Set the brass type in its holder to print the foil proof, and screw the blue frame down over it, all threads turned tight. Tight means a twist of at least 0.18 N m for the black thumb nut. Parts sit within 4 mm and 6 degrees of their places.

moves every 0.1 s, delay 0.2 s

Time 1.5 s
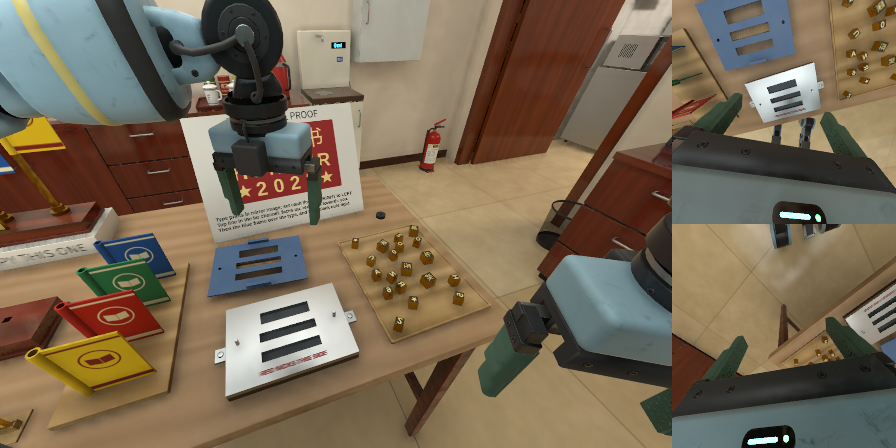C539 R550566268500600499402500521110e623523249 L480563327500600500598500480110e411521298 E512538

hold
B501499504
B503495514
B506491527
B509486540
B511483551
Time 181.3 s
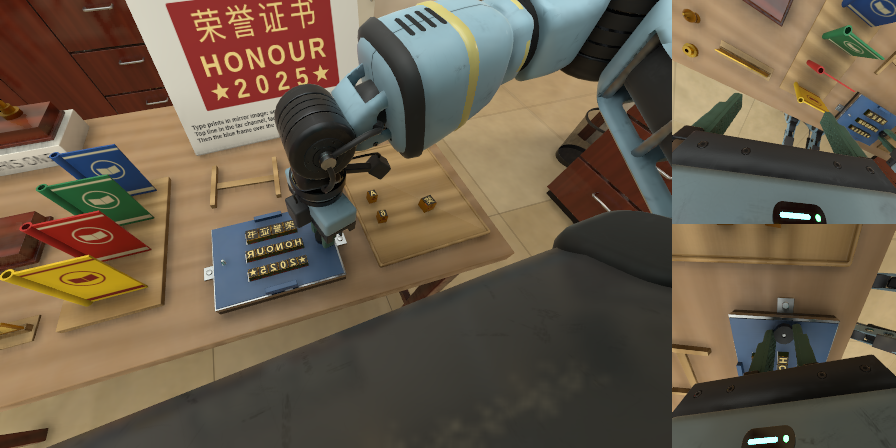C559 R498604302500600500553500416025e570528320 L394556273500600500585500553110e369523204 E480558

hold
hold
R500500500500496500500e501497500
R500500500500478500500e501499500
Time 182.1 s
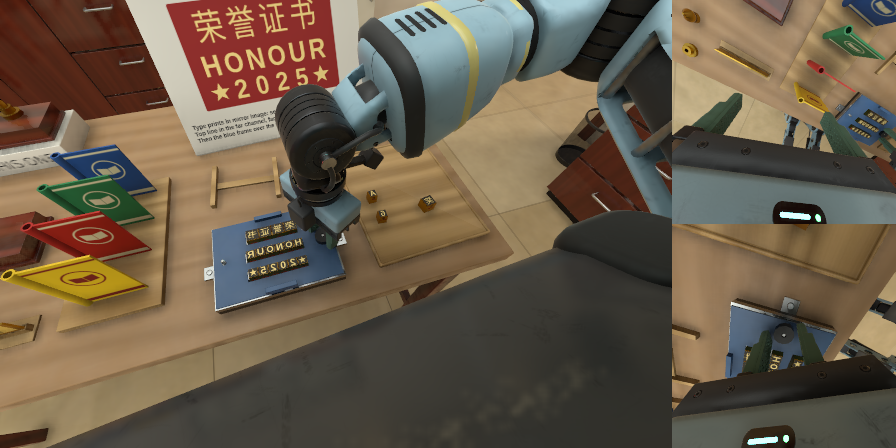C559 R499604302500600500583500445036e570528320 L394556273500600500585500553110e369523204 E480558

R500501499500449499500e499501500
R500500500500449500500
R500499500500450500500
R500499500501450500500
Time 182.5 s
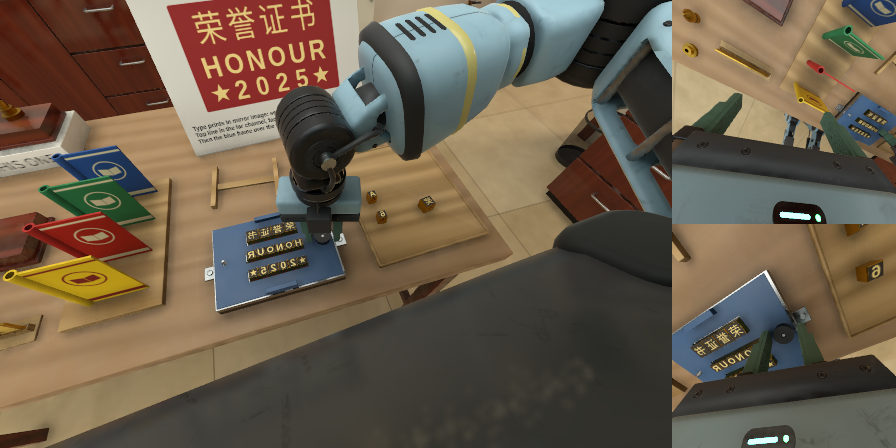C559 R498604302500600500598500520036e570529320 L394556273500600500585500553110e369523204 E480558

R500501500501449500500e499501500
R500500500500449500500
R500500500500449499500
R500501500500449499500e500503501
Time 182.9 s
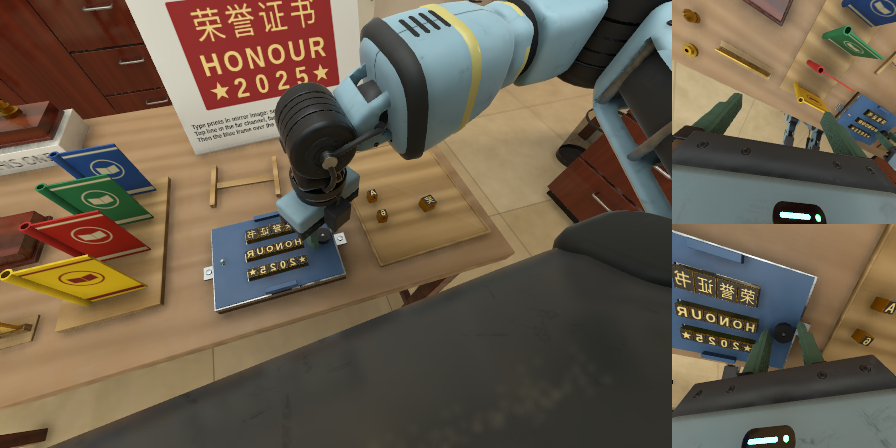C559 R498604302499600500557500582036e571530320 L394556273500600500585500553110e369523204 E480558

R499500500500449500500
R500500500500450500500
R501500500500450500500e501500500
R500500500500449500500
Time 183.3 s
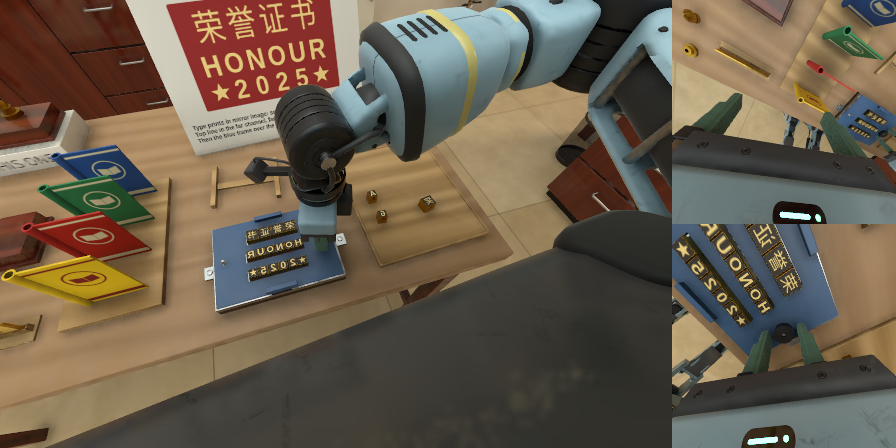C559 R498604302500600500482500598036e571533320 L394557273500600500585500553110e369523204 E480558

R500500500501449500500
R500500500501449500500
R500499500500449499500e499498500
R500500500500449499500
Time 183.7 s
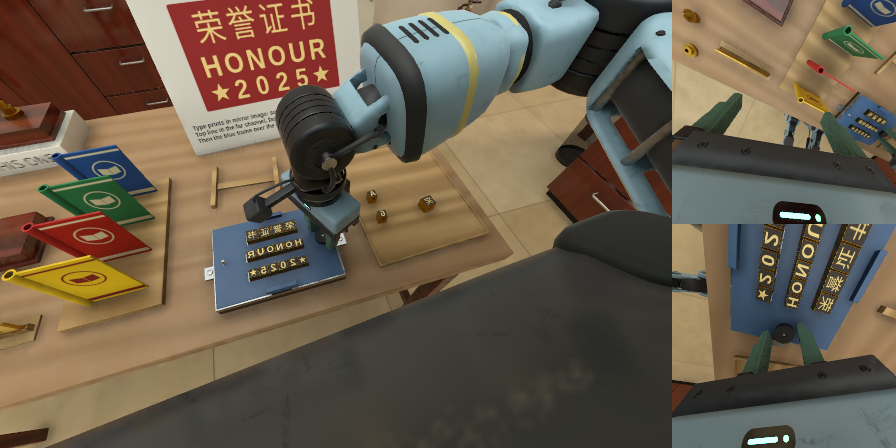C559 R498604302499600500419499558036e571533321 L394557273500600500585500553110e369523204 E480558

R500500500500450500500
R500500500500450500500
R500500500500449499500e498500500
R500500500501449499500
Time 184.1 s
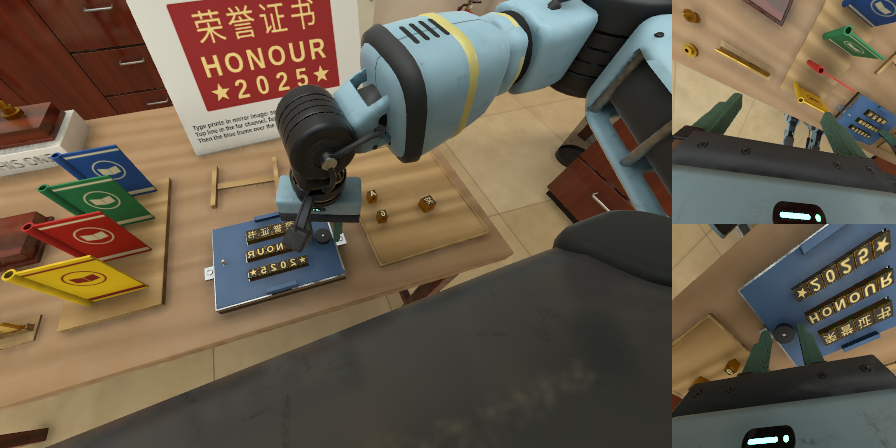C559 R499604302500600500401500485036e572534321 L394556273500600500585500553110e369523204 E480558

R500500500500449500500
R500500500500449500500
R500500500500453500500e500499500
R500500500500471500500
